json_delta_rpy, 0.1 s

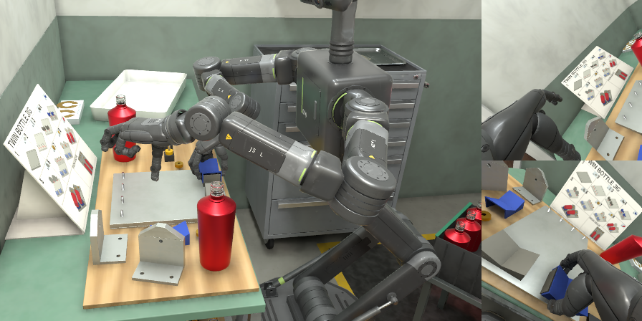R 361 -46 62, -2 3 -100, 100 0 -2, 56, tips 15 7 124, 24 78 125, 7 78 125, -10 43 56, -22 42 51. L 573 281 287, 36 -22 -91, -78 46 -42, 96, tips 16 12 123, 24 -105 124, 6 -106 125, -10 -40 66, -21 -39 60. Base. Camera 545 1196 762, -19 -87 -46, -98 19 5

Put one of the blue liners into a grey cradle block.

{"right": {"position": {"x": -0.1, "y": 0.2, "z": 8.9}, "grip": 0.64, "thumb": {"thumb_x": 0.0, "thumb_y": -2.5, "thumb_z": 0.0}, "index": {"index_x": 0.0, "index_y": 3.1, "index_z": 0.0}, "middle": {"middle_x": 0.0, "middle_y": 3.1, "middle_z": 0.0}}}
